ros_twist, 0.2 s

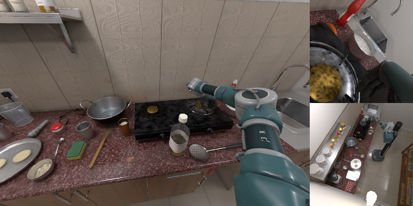R 553 -595 976, -18 -11 -98, -10 -99 13, 22, tips 15 29 124, 21 66 125, 4 65 125, -13 66 122, -27 68 109. Base. Head -21 35. Camera 136 -38 1431, 76 -29 -58, -36 -93 0

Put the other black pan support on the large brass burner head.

twist: {linear: {x: -0.001, y: 0.001, z: 0.104}, angular: {x: 0.00, y: 0.00, z: 0.00}}
gripper: {position: 0.022}
thumb: {thumb_x: 0.000, thumb_y: 0.000, thumb_z: 0.000}
index: {index_x: 0.000, index_y: 0.000, index_z: 0.000}
middle: {middle_x: 0.000, middle_y: 0.000, middle_z: 0.000}
ring: {ring_x: 0.000, ring_y: 0.000, ring_z: 0.000}
little: {little_x: 0.000, little_y: 0.000, little_z: 0.000}
cmd_vel: {linear: {x: 0.000, y: 0.000}, angular: {z: 0.00}}
head: {pan: 0.00, tilt: 0.00}
